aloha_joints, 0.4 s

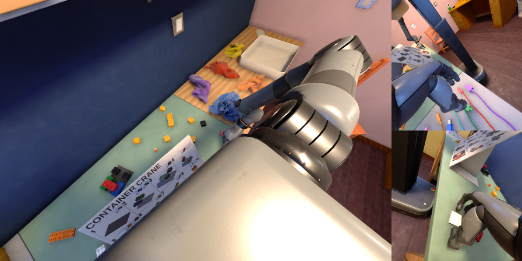R joints 14 91 -75 97 156 -33 -128, 236 -423 0, 0 -1 -100, 23 97 -1, 27, tips 17 16 108, 27 75 109, 6 44 75, -13 40 66. L joints -58 50 34 92 97 -96 -139, 17 579 106, -1 0 -100, 12 99 0, 50, tips 17 -13 124, 27 -80 125, 6 -80 124, -13 -40 67. Torso joints 776. Base. Camera 101 -45 735, 38 -34 -86, -66 -75 0
[-1.019, 0.868, 0.590, 1.612, 1.695, -1.671, -2.433, 0.52, 0.017, -0.013, 0.124, 0.027, -0.080, 0.125, 0.006, -0.080, 0.124, -0.013, -0.040, 0.067, 0.249, 1.596, -1.302, 1.694, 2.716, -0.577, -2.227, 0.28, 0.017, 0.016, 0.108, 0.027, 0.075, 0.109, 0.006, 0.044, 0.075, -0.013, 0.040, 0.066, 0.776, 0.000, 0.000, 0.000]

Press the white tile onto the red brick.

[-1.019, 0.868, 0.589, 1.612, 1.695, -1.671, -2.433, 0.52, 0.017, -0.013, 0.124, 0.027, -0.080, 0.125, 0.006, -0.080, 0.124, -0.013, -0.040, 0.067, 0.250, 1.597, -1.303, 1.694, 2.716, -0.577, -2.227, 0.17, 0.017, 0.023, 0.108, 0.025, 0.066, 0.109, 0.006, 0.043, 0.075, -0.013, 0.040, 0.066, 0.776, 0.000, 0.000, 0.000]
